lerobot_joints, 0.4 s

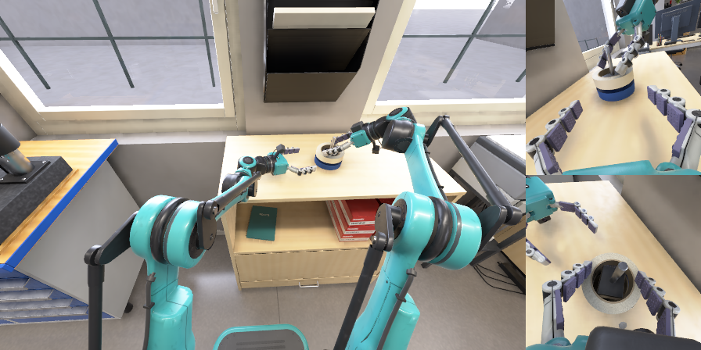R joints 26 35 94 46 81 -83, 709 -309 491, 45 56 -69, 79 -61 3, 89. L joints -15 36 124 79 55 96, 673 -208 465, 34 -93 -15, -94 -35 0, 114. Torso joints 9. Camera 51 -1 967, 73 -4 -68, -5 -100 0
{"right_j1.pos": 26.2, "right_j2.pos": 34.9, "right_j3.pos": 94.3, "right_j4.pos": 45.8, "right_j5.pos": 80.9, "right_j6.pos": -83.3, "right_grip.pos": 77, "left_j1.pos": -15.2, "left_j2.pos": 35.9, "left_j3.pos": 124.5, "left_j4.pos": 79.4, "left_j5.pos": 55.0, "left_j6.pos": 96.1, "left_grip.pos": 98, "t1.pos": 9.4}

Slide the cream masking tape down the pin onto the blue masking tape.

{"right_j1.pos": 26.1, "right_j2.pos": 37.5, "right_j3.pos": 94.3, "right_j4.pos": 44.3, "right_j5.pos": 82.7, "right_j6.pos": -82.1, "right_grip.pos": 75, "left_j1.pos": -15.3, "left_j2.pos": 36.1, "left_j3.pos": 124.3, "left_j4.pos": 79.3, "left_j5.pos": 54.9, "left_j6.pos": 96.2, "left_grip.pos": 98, "t1.pos": 8.6}
